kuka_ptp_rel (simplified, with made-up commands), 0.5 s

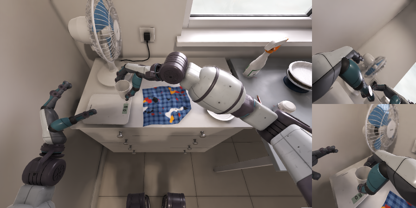R joints 72 33 -57 121 58 -52 45, 569 142 125, -27 57 -77, 81 57 14, 53, tips 21 21 153, 30 95 154, 6 93 154. L joints -12 20 15 138 20 7 82, 476 285 183, 74 -67 6, -62 -72 -32, 119, tips 21 13 152, 30 -130 154, 6 -130 154. Torso joints 390. Camera 219 0 575, 52 0 -86, 0 -100 0

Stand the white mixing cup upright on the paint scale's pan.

R: PTP_REL {A1 1.82, A2 -9.73, A3 -5.47, A4 -8.63, A5 4.79, A6 0.75, A7 -10.10}
R: GRIP(38.2)
